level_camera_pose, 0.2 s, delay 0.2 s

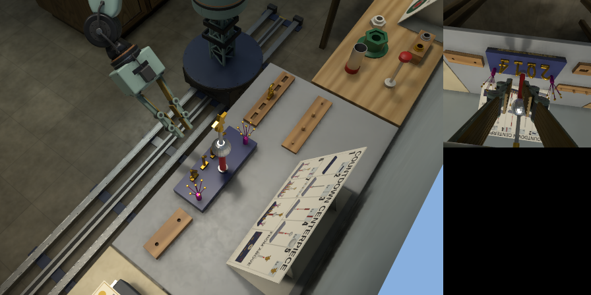R -154 886 564, 52 73 -44, 63 2 78, 25. Base. Camera 1077, -3 87 48, 100 4 0
R462721391552573456563502578025 B500500500

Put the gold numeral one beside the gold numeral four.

R456708395553573457562501578025
